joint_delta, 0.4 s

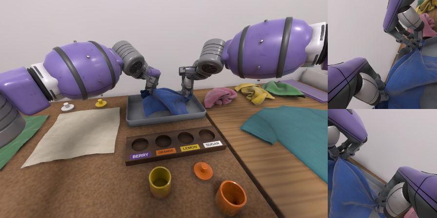R joints -26 138 55 92 70 -46 63, 682 -207 95, 14 0 -99, 99 -1 14, 0, tips 16 35 124, 22 48 125, 7 46 123, -12 47 121. L joints 129 11 -88 65 65 -49 19, 721 -69 102, 31 4 -95, -72 66 -21, 0, tips 16 -40 125, 22 -50 126, 4 -49 126, -13 -47 122. Torso joints 267. Base. Head -12 35. Camera 213 -18 365, 80 -16 -58, -20 -98 0

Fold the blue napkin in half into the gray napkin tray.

R514507506485517497482500t505537481i496476488m498492496 L511518505547432448660500t505460477i496525487m501513493r500499500
